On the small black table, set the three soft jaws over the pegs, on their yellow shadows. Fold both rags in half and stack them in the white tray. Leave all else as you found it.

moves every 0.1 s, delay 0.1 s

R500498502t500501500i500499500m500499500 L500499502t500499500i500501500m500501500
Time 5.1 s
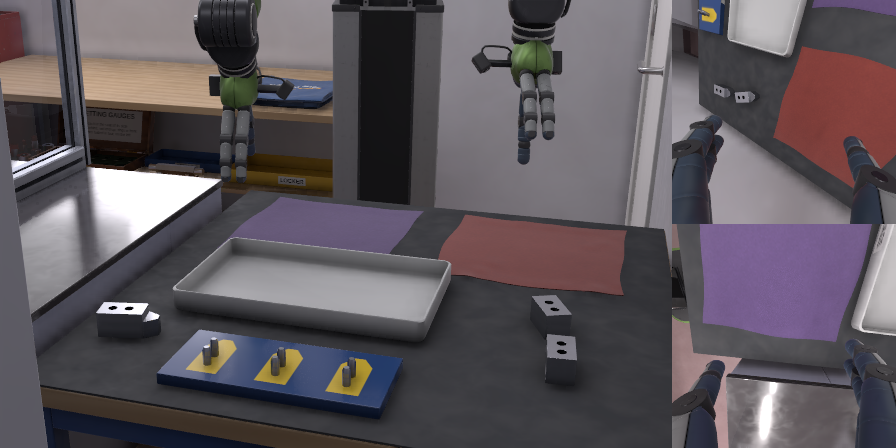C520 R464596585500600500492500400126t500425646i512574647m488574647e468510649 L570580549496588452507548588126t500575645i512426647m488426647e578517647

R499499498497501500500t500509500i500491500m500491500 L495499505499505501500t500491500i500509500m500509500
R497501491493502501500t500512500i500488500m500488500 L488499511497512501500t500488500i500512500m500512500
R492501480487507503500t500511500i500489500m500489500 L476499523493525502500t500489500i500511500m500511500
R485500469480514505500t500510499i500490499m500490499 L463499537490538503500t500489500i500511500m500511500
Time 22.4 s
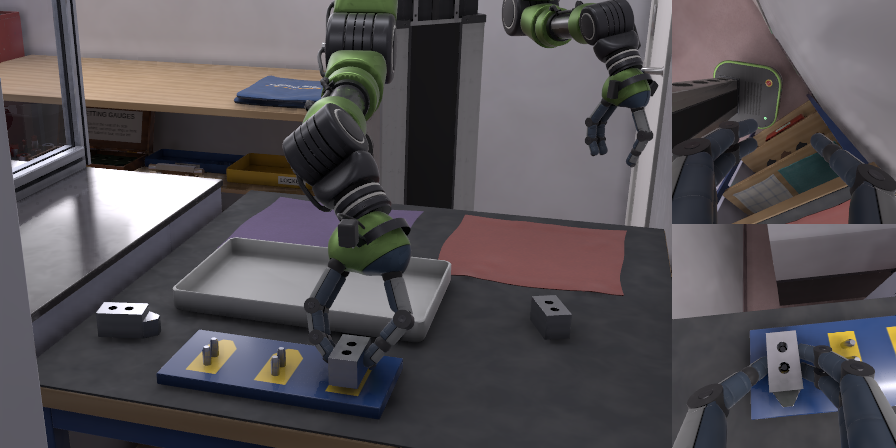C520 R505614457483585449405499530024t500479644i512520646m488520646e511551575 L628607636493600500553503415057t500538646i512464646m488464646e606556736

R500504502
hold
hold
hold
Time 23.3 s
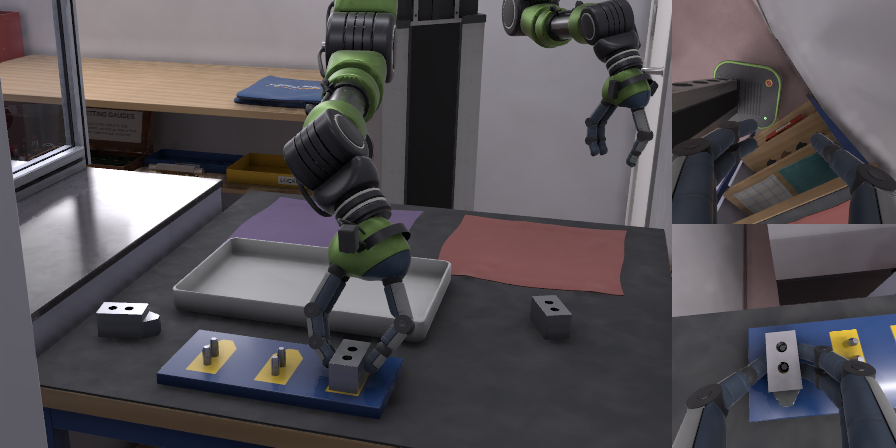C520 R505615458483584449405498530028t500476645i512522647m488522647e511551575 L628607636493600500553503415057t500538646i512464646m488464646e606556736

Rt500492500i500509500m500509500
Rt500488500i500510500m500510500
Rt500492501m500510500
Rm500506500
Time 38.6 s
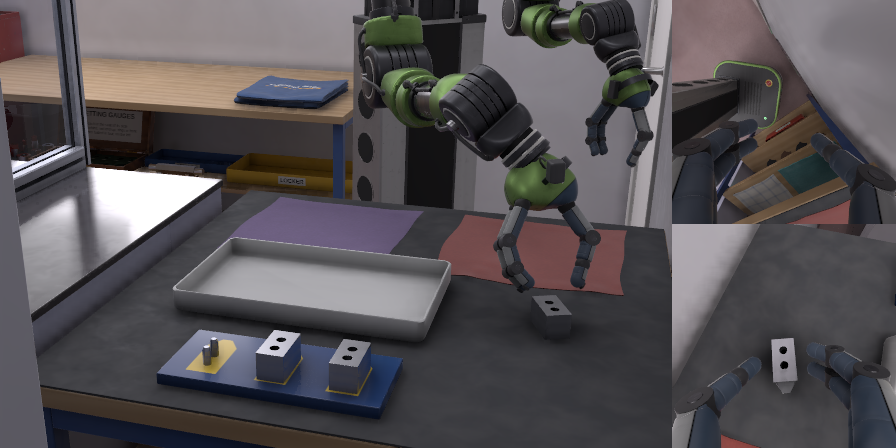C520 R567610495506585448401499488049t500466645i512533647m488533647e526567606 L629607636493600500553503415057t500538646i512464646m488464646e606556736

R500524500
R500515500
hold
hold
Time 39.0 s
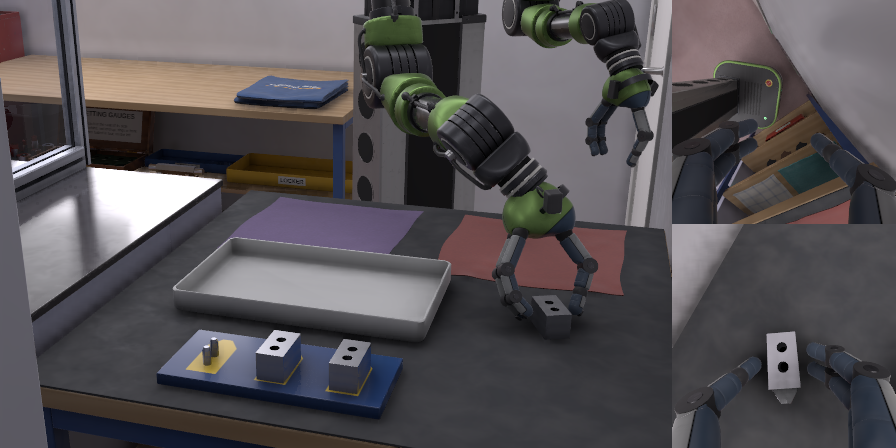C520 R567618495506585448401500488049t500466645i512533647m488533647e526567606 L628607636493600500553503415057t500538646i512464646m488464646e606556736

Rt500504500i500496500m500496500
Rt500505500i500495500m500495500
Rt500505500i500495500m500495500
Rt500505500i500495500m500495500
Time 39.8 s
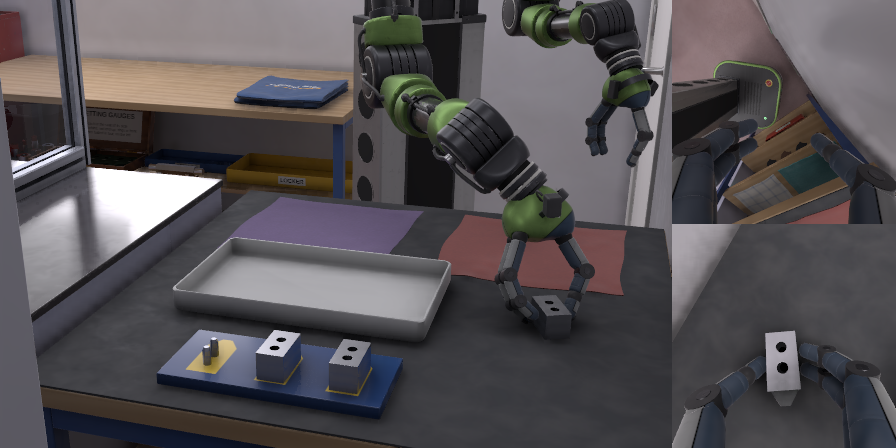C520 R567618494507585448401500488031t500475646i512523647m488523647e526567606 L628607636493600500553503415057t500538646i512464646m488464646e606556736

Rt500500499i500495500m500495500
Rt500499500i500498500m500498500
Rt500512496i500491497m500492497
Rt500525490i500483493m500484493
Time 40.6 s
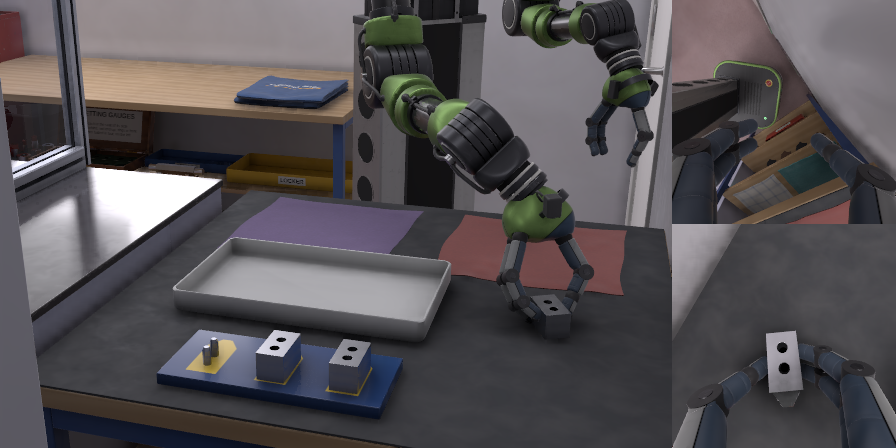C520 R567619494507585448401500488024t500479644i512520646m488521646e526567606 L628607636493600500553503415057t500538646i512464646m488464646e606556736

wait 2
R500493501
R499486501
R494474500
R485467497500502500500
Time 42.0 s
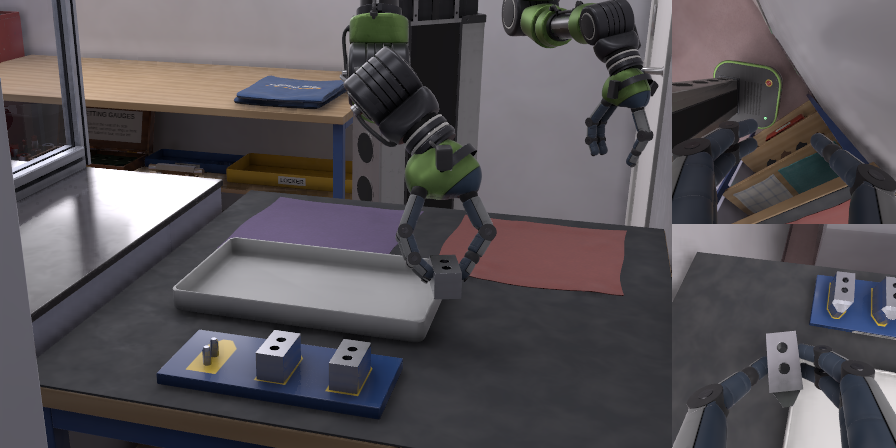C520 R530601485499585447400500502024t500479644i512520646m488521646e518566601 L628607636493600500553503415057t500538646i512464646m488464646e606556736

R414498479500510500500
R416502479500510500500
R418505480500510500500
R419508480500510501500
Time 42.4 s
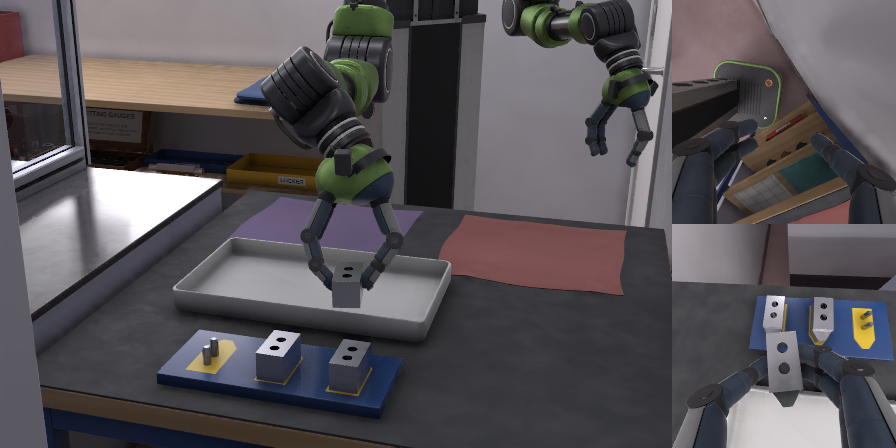C520 R498601476492585449401500515024t500479644i512520646m488521646e508561591 L628607636493600500553503415057t500538646i512464646m488464646e606556736

R421510481499510501500
R426511482499509500500
R439510486499508500500
R456507491
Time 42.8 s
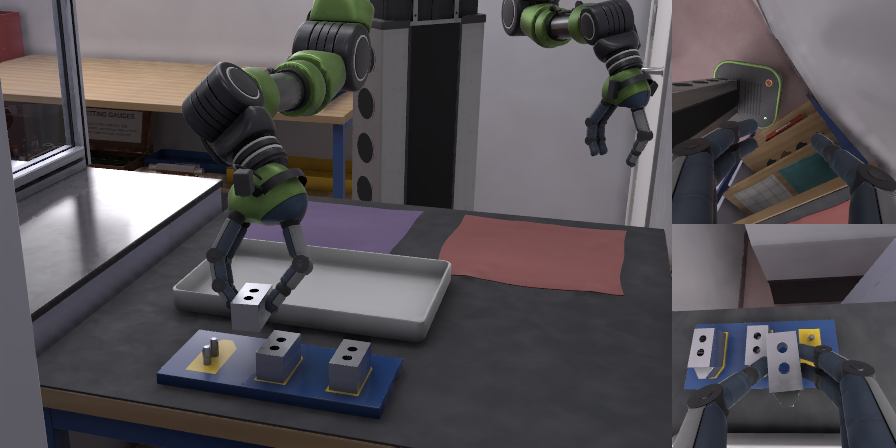C520 R473605470487585449403501525024t500479644i512520646m488521646e497553582 L628607636493600500553503415057t500538646i512464646m488464646e606556736

R475503496500503501500t500528487m500476490
hold
hold
hold
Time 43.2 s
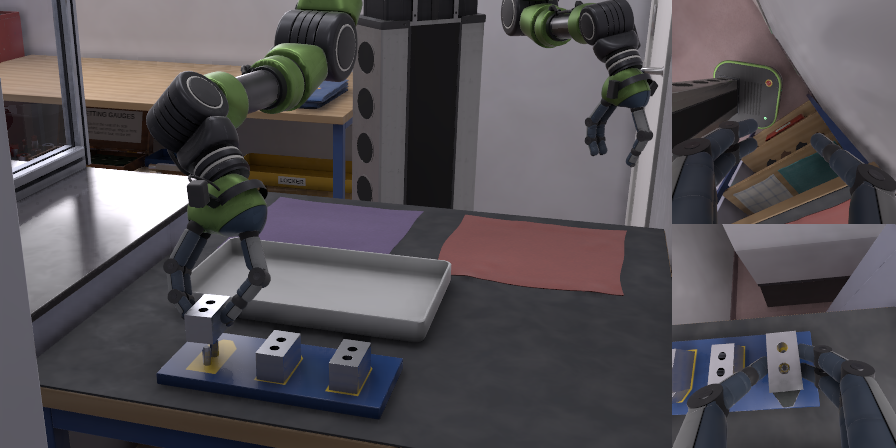C520 R467607469485585450404500528024t500479644i512520646m488520646e494551580 L628607636493600500553503415057t500538646i512464646m488464646e606556736

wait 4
R501498501
hold
hold
R501499502
R501500502499501500500
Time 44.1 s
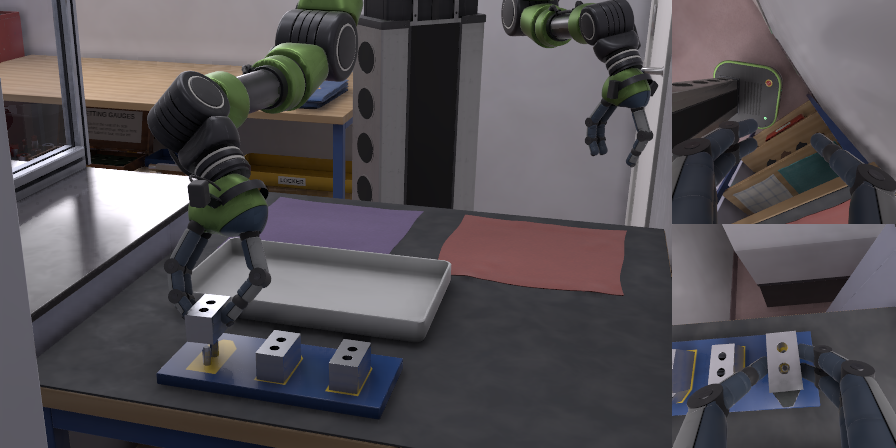C520 R467607468485585450404500528024t500479644i512520646m488520646e495551580 L628607636493600500553503415057t500538646i512464646m488464646e606556736

R502502502
R502503502499502500500
R502504502500502500500
R501504502500502500500
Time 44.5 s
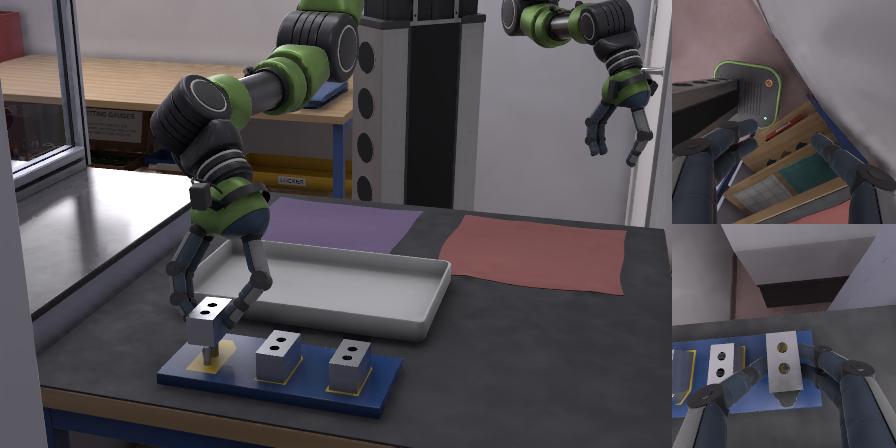C520 R467608469484585449404500529024t500479644i512520646m488520646e495551580 L628607636493600500553503415057t500538646i512464646m488464646e606556736

R501504502
R501504502t500528488i500475489
R501504501
R501504501
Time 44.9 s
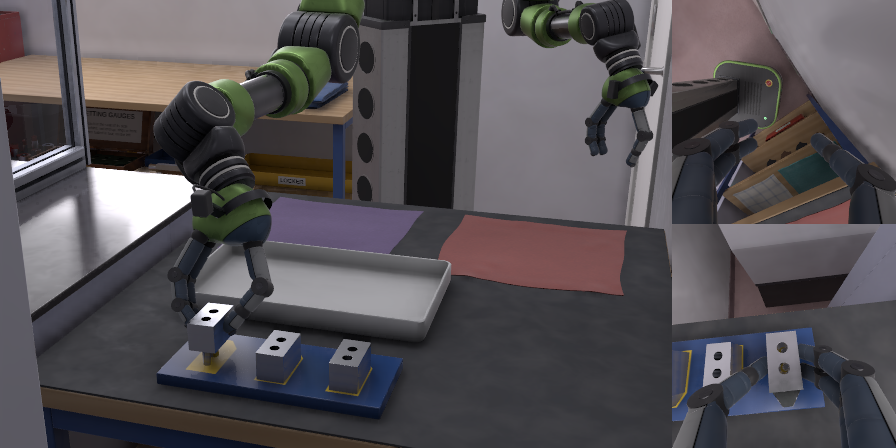C520 R467610469484585450405500530024t500479644i512520646m488520646e495552580 L628607636493600500553503415057t500538646i512464646m488464646e606556736

R500504501
R501505502
R501506502
R501505501
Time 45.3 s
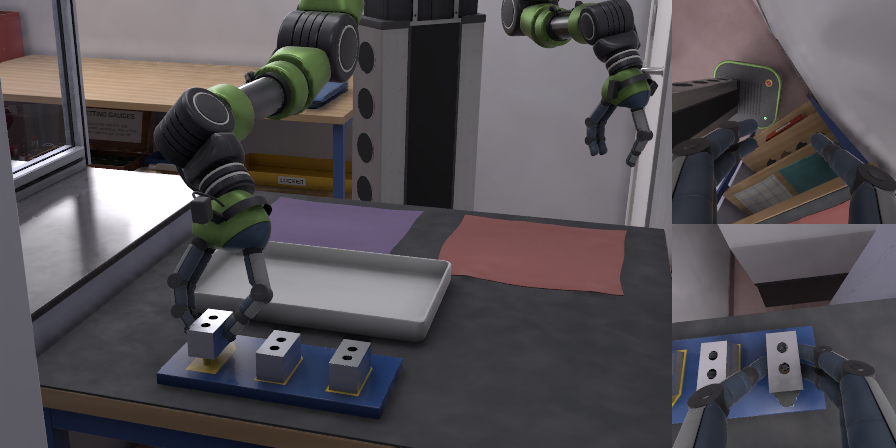C520 R467612469484585450405500530024t500479644i512520646m488521646e495551580 L628607636493600500553503415057t500538646i512464646m488464646e606556736

R501505501
R501505501
R501505501
R501505501
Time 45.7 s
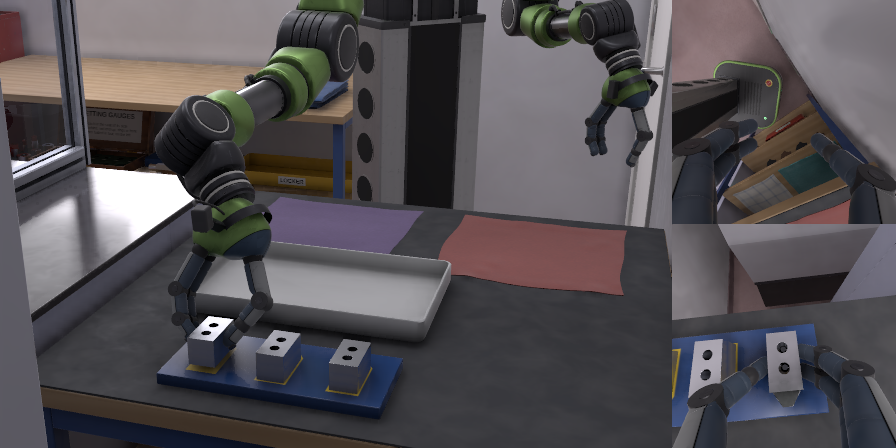C520 R467614469484585450405500530024t500479644i512520646m488521646e495551580 L628607636493600500553503415057t500538646i512464646m488464646e606556736

R501504501
hold
hold
hold
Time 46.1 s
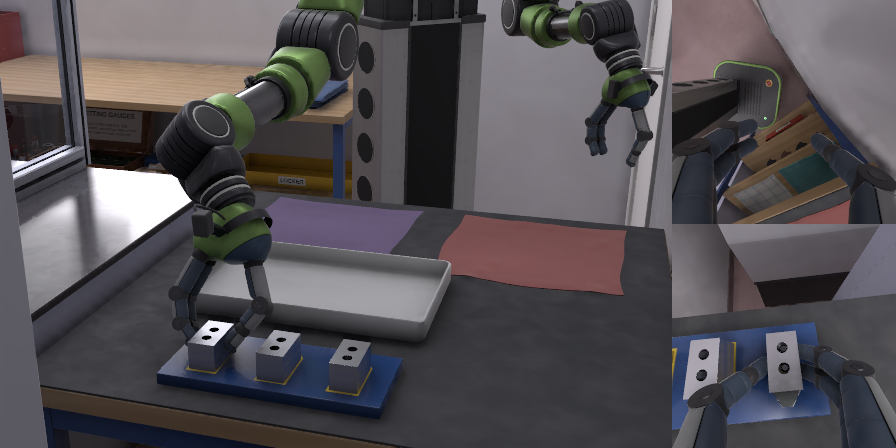C520 R467615469484585449405500530024t500479644i512520646m488521646e495551579 L628607636493600500553503415057t500538646i512464646m488464646e606556736

R500499501500500500500
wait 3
Rt500523491i500478491m500479492 L494495507503503502500
Rt500510497i500491497m500491497 L488491512507507505500
R501500501t500499500i500501500m500501500 L483489516510510507500
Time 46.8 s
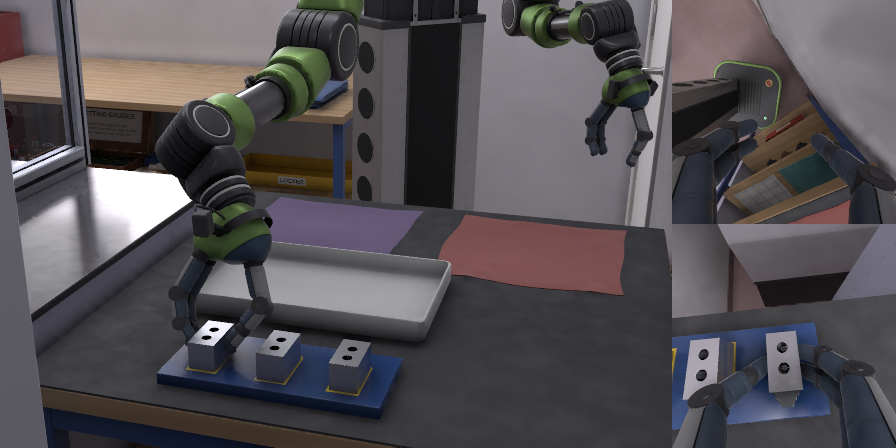C520 R467615469483585450405499530025t500479644i512520646m488521646e495551579 L627607637492600501552505415057t500538646i512464646m488464646e607556736

Rt500498500i500502500m500502500 L482491516510511508500
R501494501t500497500i500503500m500503500 L487494512508508506500
R502487502t500497500i500503500m500503500
R505476505498497503500t500490500i500511500m500510500
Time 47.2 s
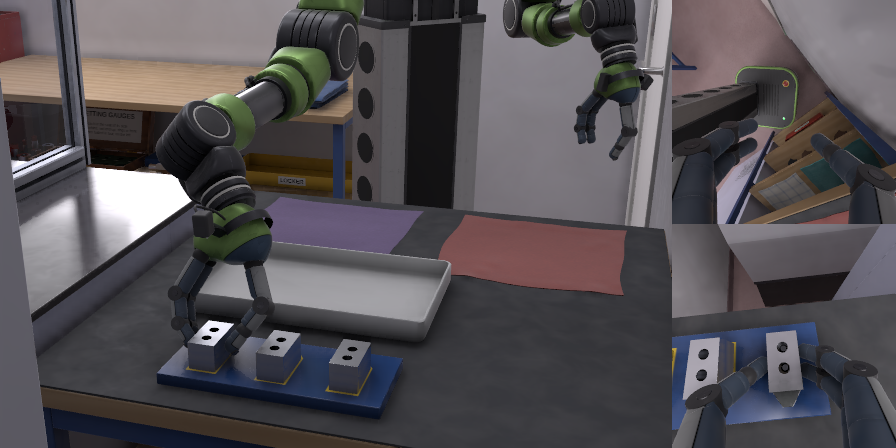C520 R467615469484585450405500530031t500476645i512524647m488524646e495551580 L622604642486598513542518411057t500538646i512464646m488464646e607557735

R510470510496492507500t500496500i500505500m500505500
R520473519491482515500t500489501i500511500m500511500
R530479528487473523500
R540487537482463531500 L500500502
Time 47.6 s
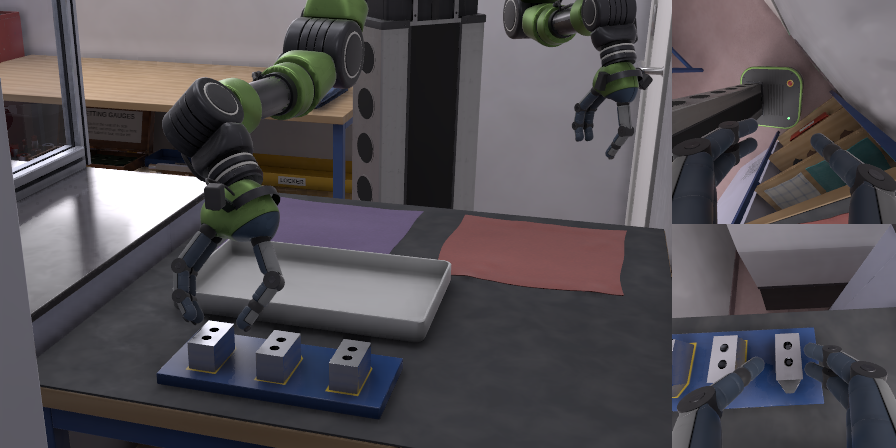C520 R471606472482580443402492519048t500467645i512532647m488532646e500558588 L622604642485598514541519411057t500538646i512464646m488464646e607558734

R546491542479457536500
R547493544478454537500
R547494544478453536500t500499500
R547494544478452535500
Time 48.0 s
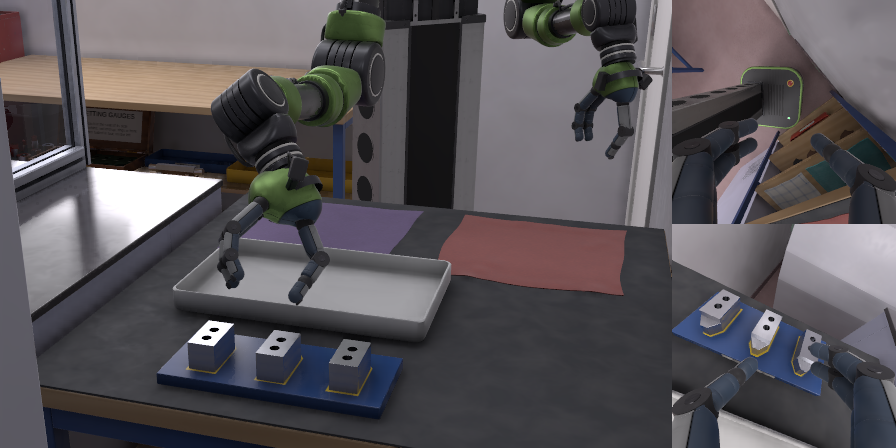C520 R485603484488557419413454481056t500463646i512536647m488536646e510568609 L622604642485598514541519411057t500538646i512464646m488464646e607558734

R547494544477451535500
R548494544477449535500
R548494544476449534500
R547495543477449533500
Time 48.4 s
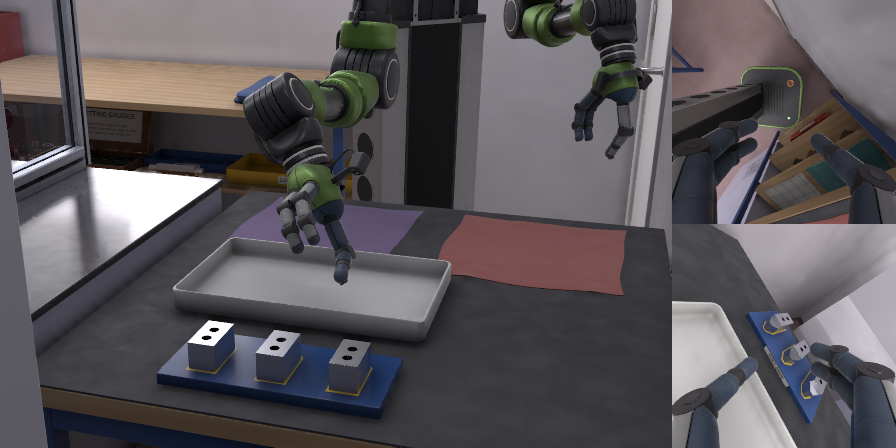C520 R501600498519535408457419460057t500462646i512536647m488536646e516571624 L622604642485598514541519411057t500538646i512464646m488464646e607558734

R545495541477450532500
R546494540477450532500
R547494541477449532500
R549494542477448533500
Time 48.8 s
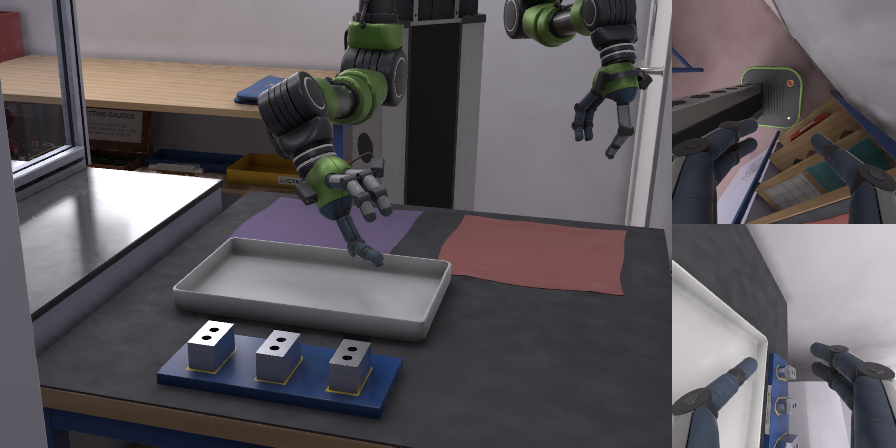C520 R518598512557527422511404475057t500462646i512536647m488536646e519571632 L622604642485598514541519411057t500538646i512464646m488464646e607558734

R549494542476447533500
R549494540477448532500
R548494539477450531500
R549495539477450532500
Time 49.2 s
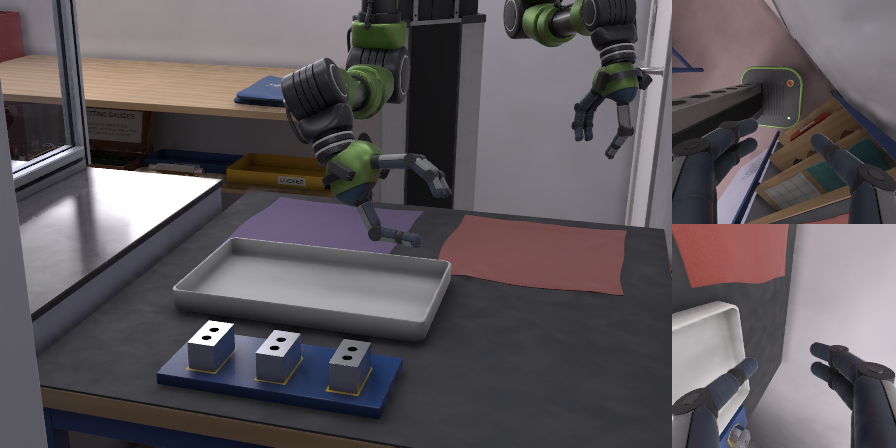C520 R534597526582537456548414518057t500462646i512536647m488536646e520571636 L622604642485598514541519411057t500538646i512464646m488464646e607558734

R550495541477450532500
R551494541477450532500
R551494541477451532500
R552494541476451532500
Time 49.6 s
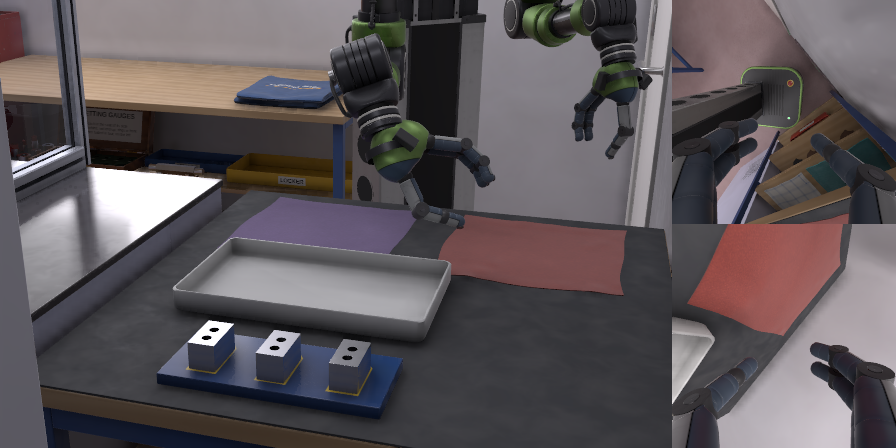C520 R551596540579561491550445566057t500462646i512536647m488536646e519571641 L622604642485598514541519411057t500538646i512464646m488464646e607558734

R554495543475451533500
R555495545475450534500
R556495546474451534500
R554496545475453533500
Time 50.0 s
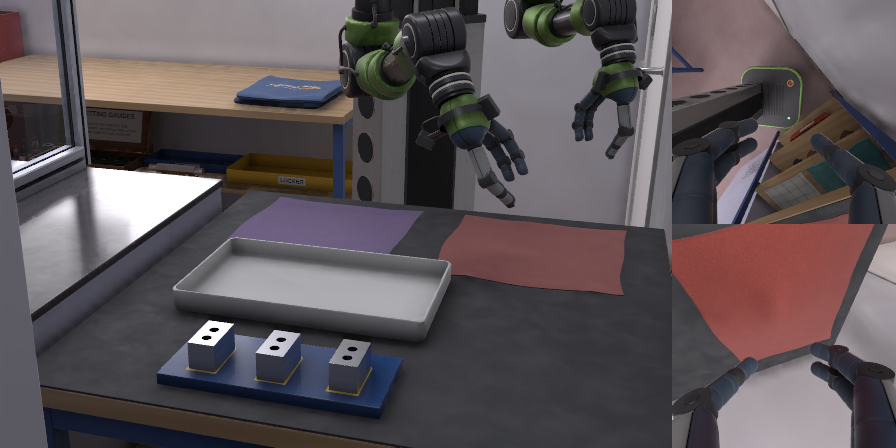C520 R568595554549587507517482597057t500462646i512536647m488536646e515571644 L622604642485598514541519411057t500538646i512464646m488464646e607558734

R551496542476458530500
R542497535481466525500
R531497527486475518500
R518499516492485511500
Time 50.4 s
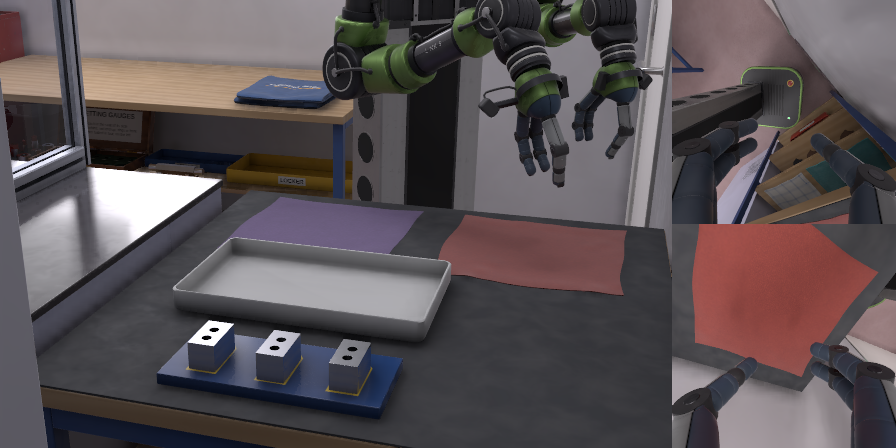C520 R583594567515599497473507596057t500462646i512536647m488536646e511571640 L622604642485598514541519411057t500538646i512464646m488464646e607558734

hold
hold
R500500501
hold
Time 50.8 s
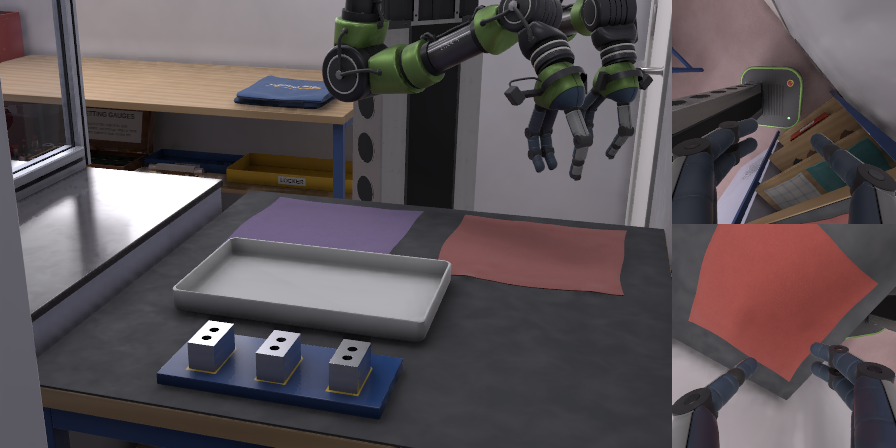C520 R586594569509599494463509593057t500462646i512536647m488536646e511571639 L622604642485598514541519411057t500538646i512464646m488464646e607558734

hold
hold
hold
R499501500 L500500499
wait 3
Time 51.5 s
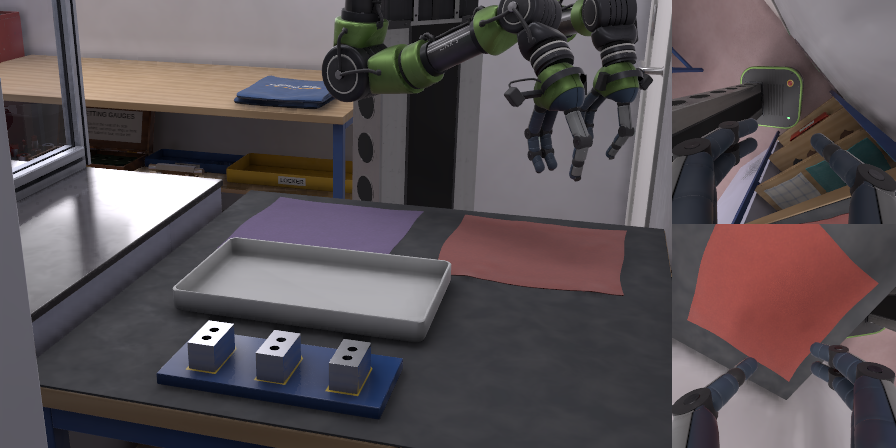C520 R586595569509599494463509593057t500462646i512536647m488536646e511571639 L622604642485598514541519411057t500538646i512464646m488464646e607558734

hold
B499499496
B497495484
B493490467
B490485451
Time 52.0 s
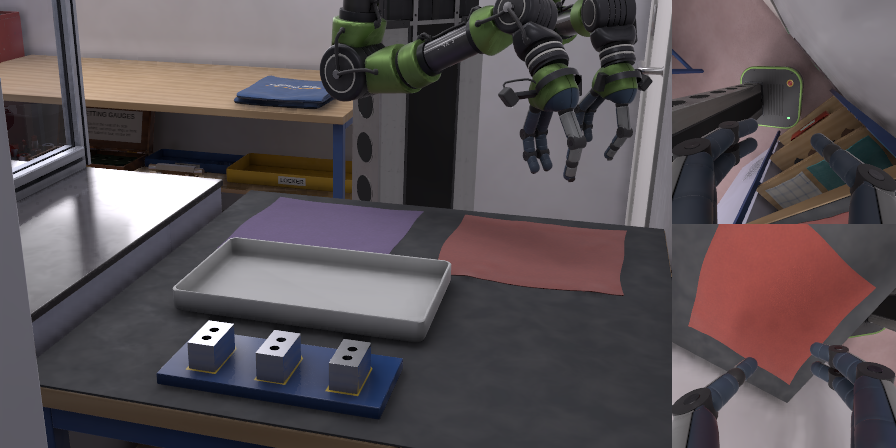C520 R580595568508599493468509594057t500462646i512536647m488536646e508571642 L619604639485598514537519409057t500538646i512464646m488464646e607558732

B486481439
R496499500 B485479431
B484478427
B485479430
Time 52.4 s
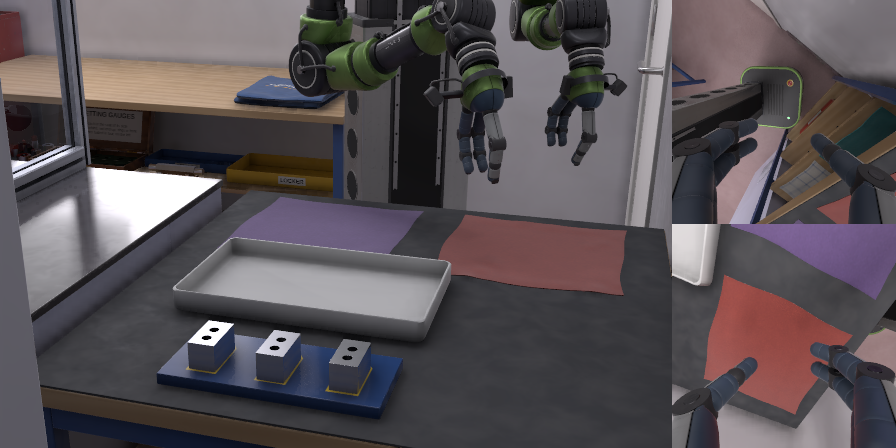C520 R548595568507599492486509599057t500462646i512536647m488536646e492571653 L600604630489598517520519404057t500538646i512464646m488464646e607558724

B486481437
B489485449
B492490464
B496495482
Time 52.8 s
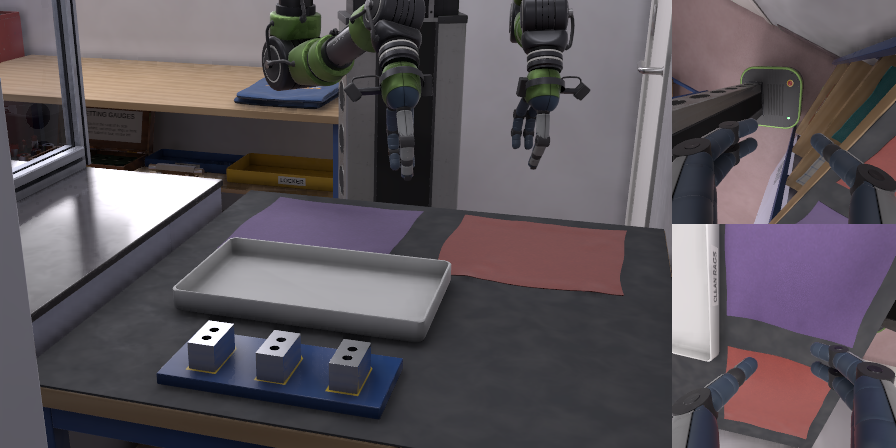C520 R524594572506599491501509600057t500462646i512536647m488536646e481571665 L584604626491598518505519402057t500538646i512464646m488464646e605558717

B499496489
B499493481
B498487463
B496482447
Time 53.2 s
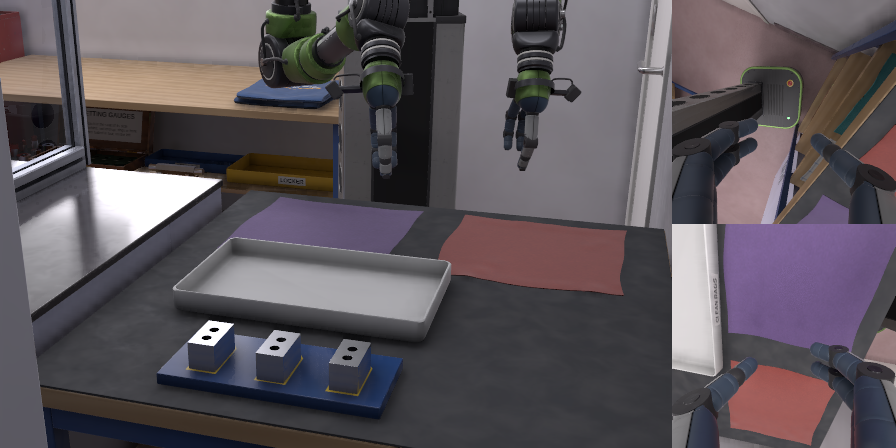C520 R516595573505599491507509599057t500462646i512536647m488536646e477571668 L580604623492598519499519402057t500538646i512464646m488464646e604558713

B495477436
B494475430
B494474427
B494476430
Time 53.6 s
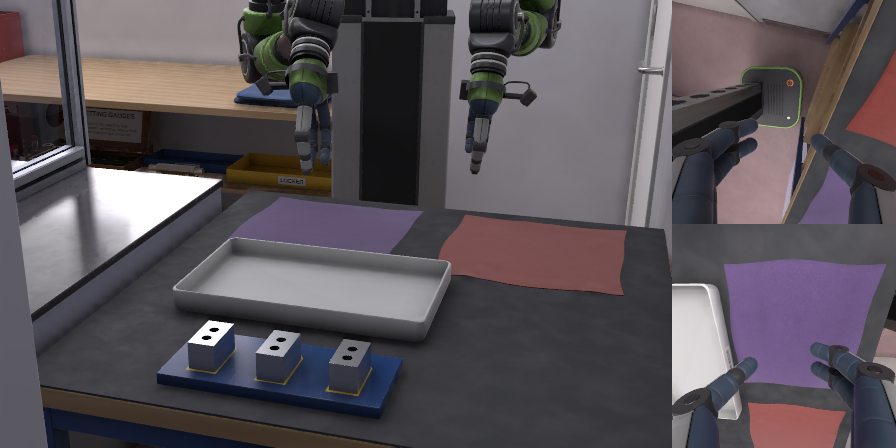C520 R484595581504599490525509596057t500462646i512536647m488536646e466571682 L556604618496598520480519404057t500538646i512464646m488464646e599558701

B495478438
B496483450
B497488465
B499494482
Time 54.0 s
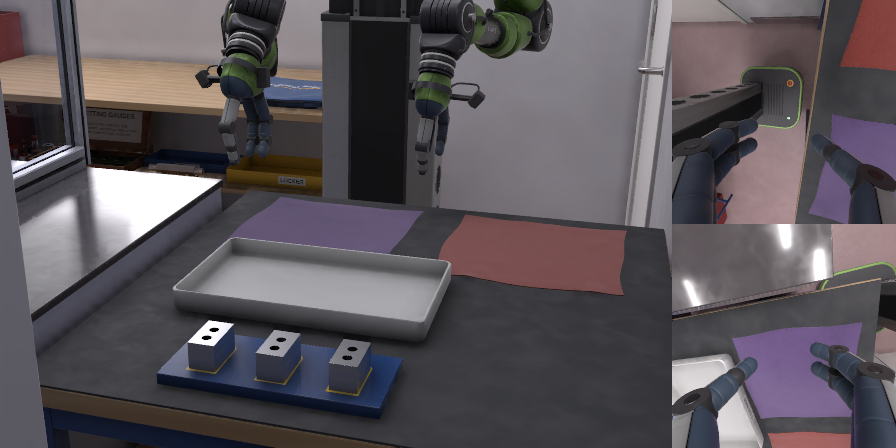C520 R462595591502599489539509591057t500462646i512536647m488536646e459571694 L539604618499598520466519408057t500538646i512464646m488464646e594558693

hold
hold
hold
hold
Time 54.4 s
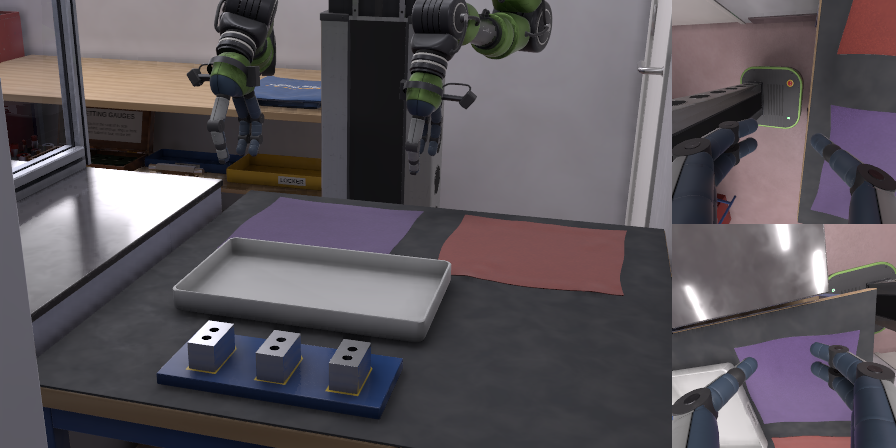C520 R461595592502599489540509591057t500462646i512536647m488536646e459571694 L538604617499598520465519408057t500538646i512464646m488464646e593558693

hold
hold
R503501500501499500500 L496499492499500500500
R507503498502498500500 L492498481497499500500
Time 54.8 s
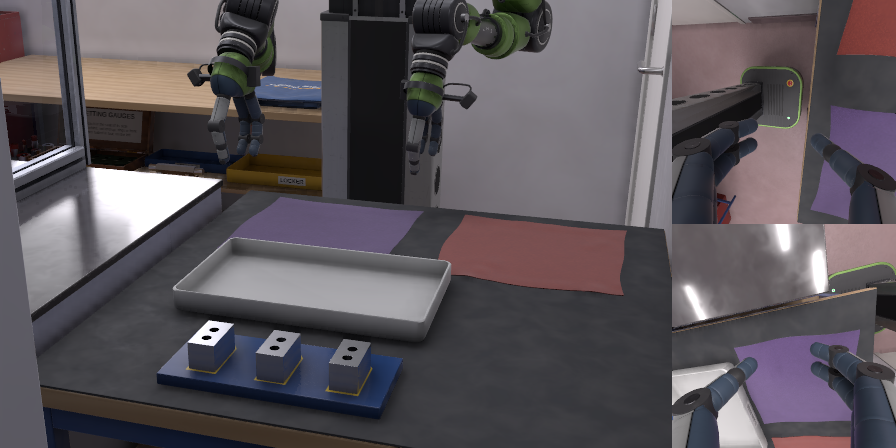C520 R461595592502599490540509591057t500462646i512536647m488536646e459571694 L538604617499598520465519408057t500538646i512464646m488464646e593558693

R514507495504496501500 L484497461495498500500
R518511493505495501500 L478497446493498499500
R520516493505494501500 L473498435492497499500
R520519493505494500500 L472501432491497499500
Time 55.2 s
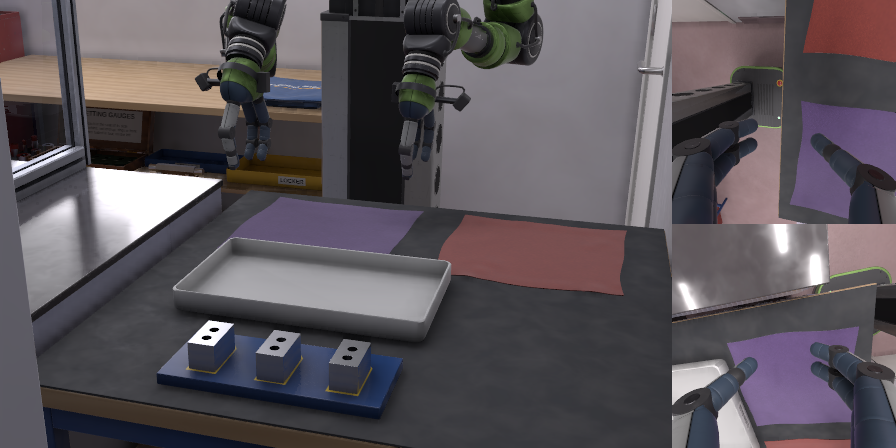C520 R467598590501600494535505593057t500462646i512536647m488536646e459571690 L532603602499599514467513406057t500538646i512464646m488464646e584565681

R518521494505494500500 L471505431491497499500
R517521495505495500500 L472508434491497499500
R513518496503496501500 L477508445492498499500
R510514498502497501500 L483507460493498499500
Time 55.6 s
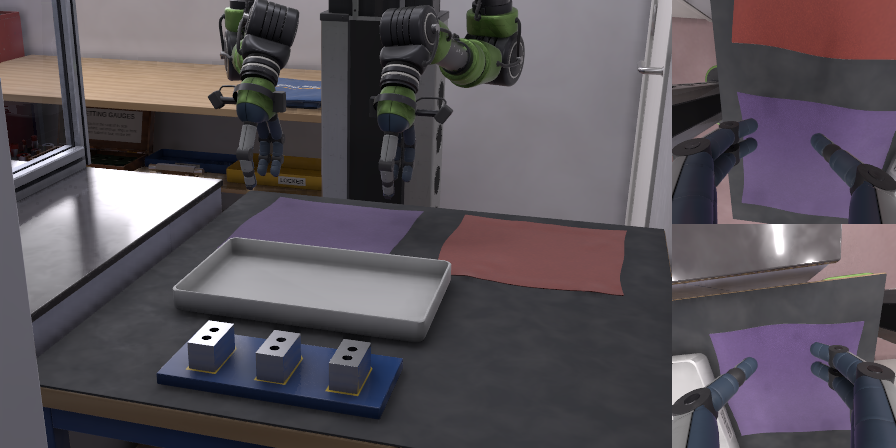C520 R472605588501600500530500595057t500462646i512536647m488536646e459571686 L523606580500600505471505405057t500538646i512464646m488464646e573570664

L491504478
R503503501 L496502491
hold
hold
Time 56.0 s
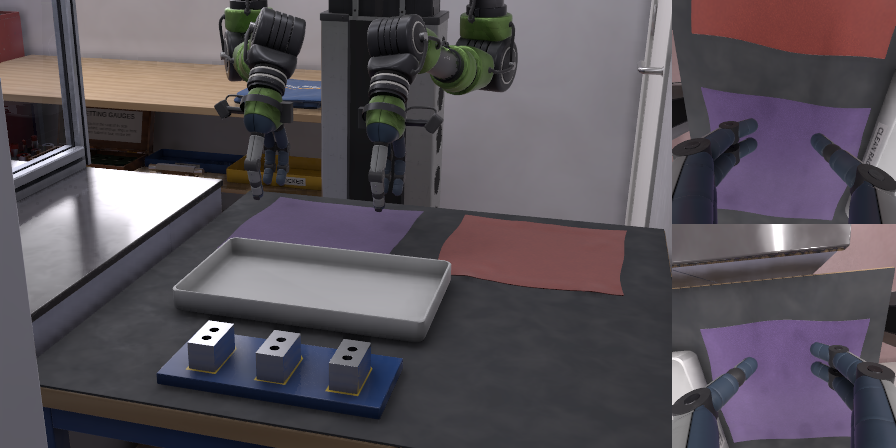C520 R473607588500600501528499596057t500462646i512536647m488536646e459571686 L520607574501600501472501404057t500538646i512464646m488464646e571571661

hold
hold
R499508501500501500500 L499508499500501500500
R498517502500502500500 L499517499500502501500
R497528503500503499500 L499528499500503501500
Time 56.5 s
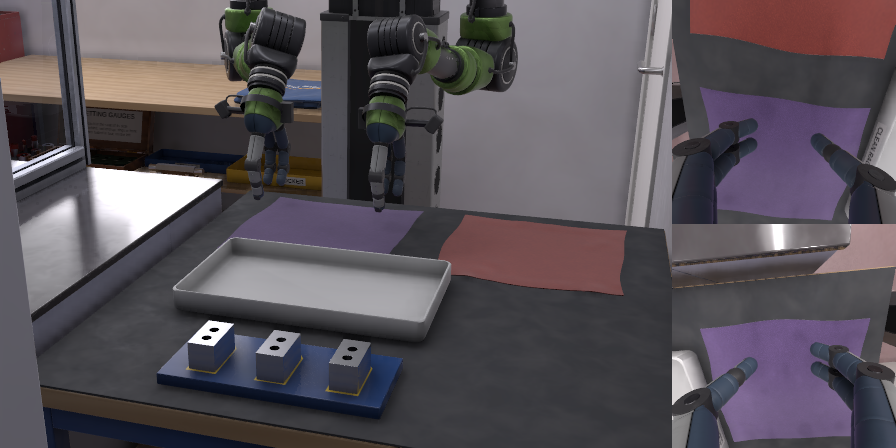C520 R473608588500600501529499596057t500462646i512536647m488536646e459571686 L520608573501600501471501404057t500538646i512464646m488464646e571571661

R497533502500503499500 L499532499
R498529502 L499529500
R499522501500501500500 L500522500500501500500
R500512501
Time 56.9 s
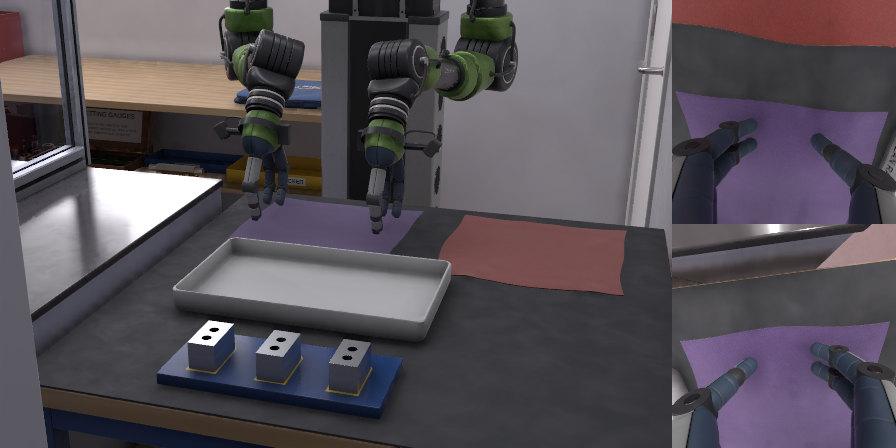C520 R472618588501600501531498595057t500462646i512536647m488536646e459571688 L520618573500600501469501405057t500538646i512464646m488464646e571571662

hold
L500501501
hold
hold
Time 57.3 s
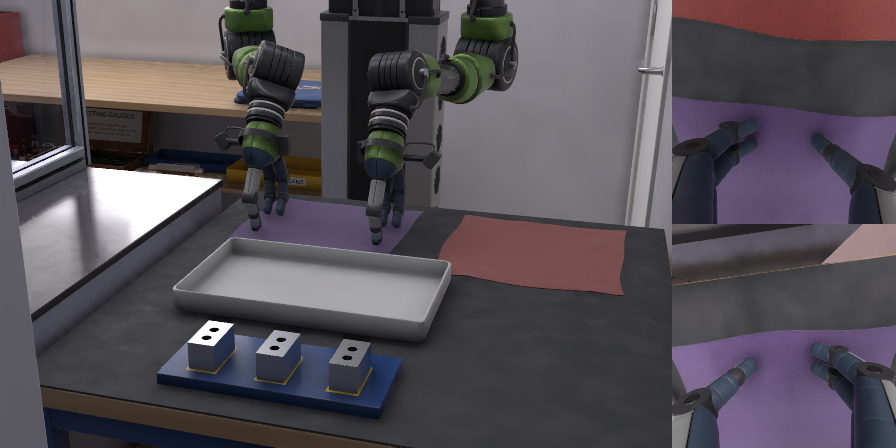C520 R473620588501600501532498595057t500462646i512536647m488536646e459571688 L520620573500600501469501405057t500538646i512464646m488464646e571571662

hold
R500500501 L500500501
R500502501 L500502501
R500504501 L500504501
R500505501 L500505501
R500506501 L501506502
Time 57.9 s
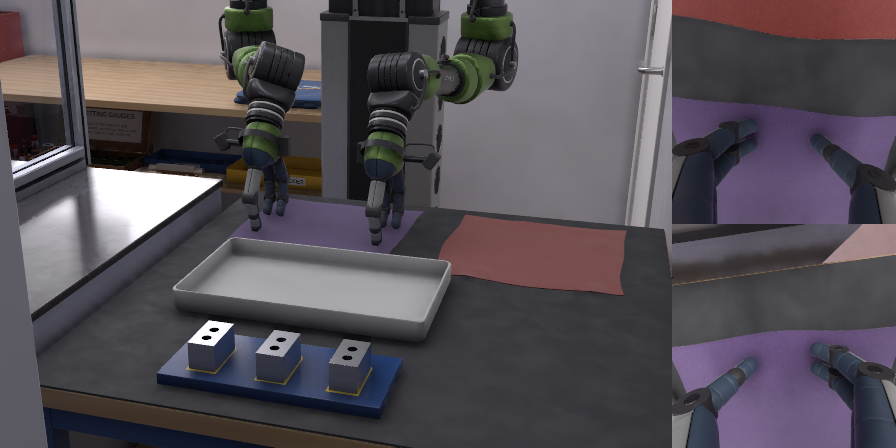C520 R472620588501600501532499595057t500462646i512537647m488536646e459571688 L520620573500600501468501405057t500538646i512463646m488464646e571571662

L501505502
R500505501 L501504501
R500504501 Li500499501m500499501
L500504501
Lm500498501
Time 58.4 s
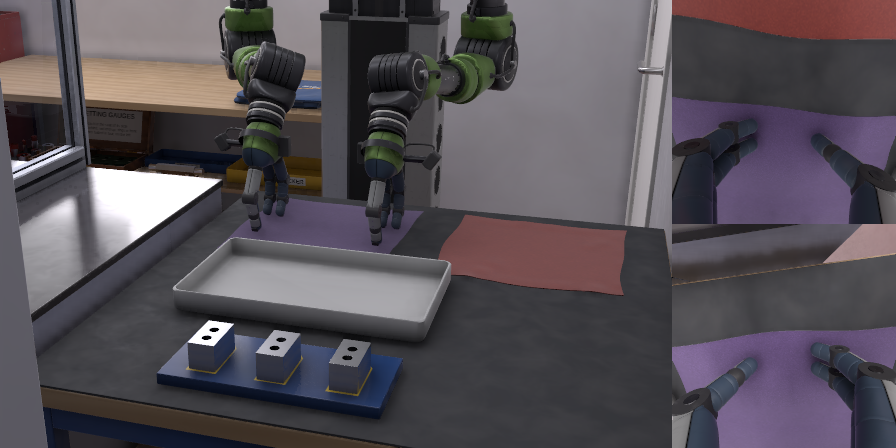C520 R472620588501600501532499595057t500462645i512537646m488537646e459571688 L520620573500600501468501405057t500538645i512463646m488464646e571571662

Rt500505500i500495500m500495500 Lt500495500i500505500m500505500
hold
hold
Rt500501500m500495500 Lt500499500i500505500m500505500
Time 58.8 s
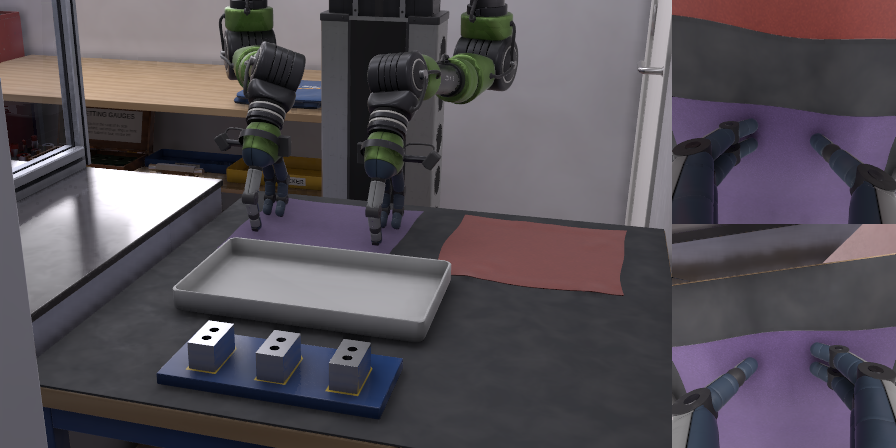C520 R472620588501600501532499595055t500463646i512536646m488534646e459571688 L520620573500600501469501405055t500537646i512464646m488465647e571571662

Rm500495500
Ri500500501 Li500500501m500501500
Rt500501500m500495500 Lt500495500i500503500m500503500
Rt500501500m500495500 Lt500490498i500506499m500507499
Rm500495500 Lt500487498i500509499m500509499
Rm500495500 L500503501t500487498i500510499m500510499
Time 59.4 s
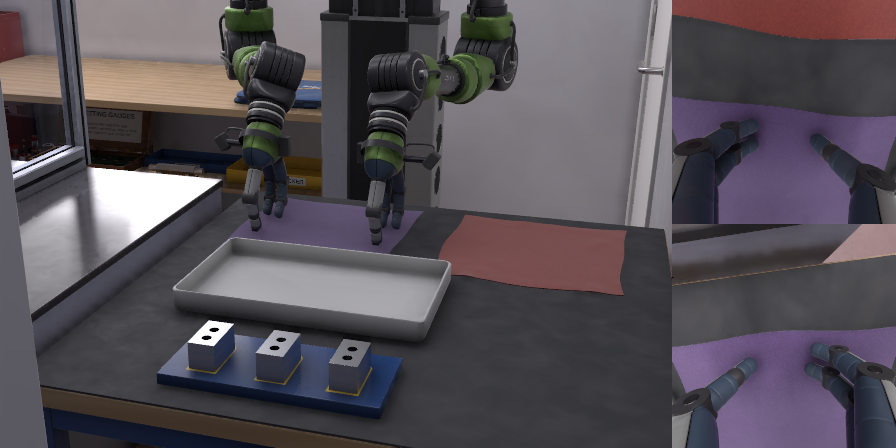C520 R473620588501600501532499595053t500462645i512536647m488528647e459571688 L520620573500600501469501405051t500533645i512465646m488466646e571571662

Rm500495500 L500503500t500491499i500511499m500511499
Rm500495500 Lt500493499i500511499m500511499
Rt500501500i500501500m500494500 Lt500494499i500512499m500511499
Rm500498500 Lt500495499
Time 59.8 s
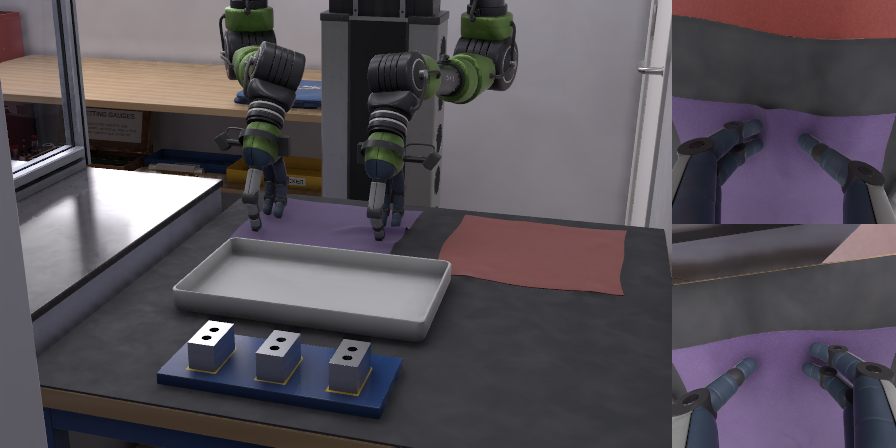C520 R473620588501600501531499595053t500461645i512536647m488527647e459571688 L520621574500600502469502405033t500522643i512469646m488474646e571571662

Rt500505500i500496500m500496499 L500504498t500495499i500513499m500508499
Rt500509499i500493499m500492498 Lt500496499i500512498m500507498
Rt500513498i500490499m500489497 Lt500496499i500512498
L499503498t500496499i500512498m500506499
